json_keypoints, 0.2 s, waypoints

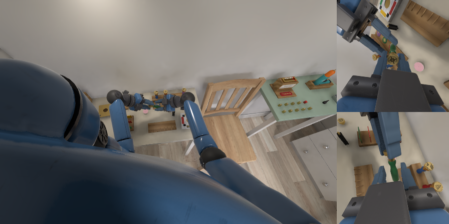R 454 268 911, -15 77 -62, 87 40 29, 39. L 430 307 929, 48 -53 -70, -58 41 -70, 29. Base. Camera 89 27 1644, 43 19 -88, 41 -91 0
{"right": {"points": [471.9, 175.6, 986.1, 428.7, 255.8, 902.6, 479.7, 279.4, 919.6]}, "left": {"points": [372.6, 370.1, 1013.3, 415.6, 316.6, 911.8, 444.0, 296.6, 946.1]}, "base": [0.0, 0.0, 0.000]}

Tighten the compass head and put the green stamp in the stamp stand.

{"right": {"points": [468.1, 153.5, 995.2, 426.8, 234.1, 911.2, 477.7, 257.4, 929.1]}, "left": {"points": [374.0, 368.4, 1014.2, 418.4, 314.6, 914.0, 444.3, 296.4, 945.1]}, "base": [-0.1, 0.0, 0.000]}
